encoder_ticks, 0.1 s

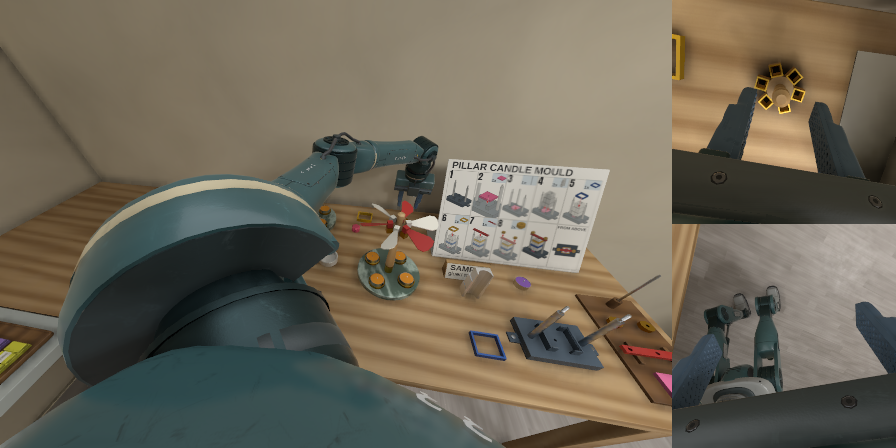R joints -18 141 39 84 -43 102 -154, 411 -301 1296, 0 0 -100, 0 -100 0, 110. L joints 80 47 -89 45 -99 72 -135, 596 508 902, 14 15 -98, 72 -69 0, 44. Torso joints 419. Base. Head 61 41. Camera 71 74 1356, 37 66 -65, 87 -49 0
1839,3652,2496,3001,1562,3212,291,110,2956,2587,1037,2556,924,2867,516,44,419,0,0,2048,2740,2511

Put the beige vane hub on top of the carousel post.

1838,3652,2496,3001,1562,3212,291,110,2942,2579,1038,2543,926,2853,512,44,419,0,0,2048,2739,2511
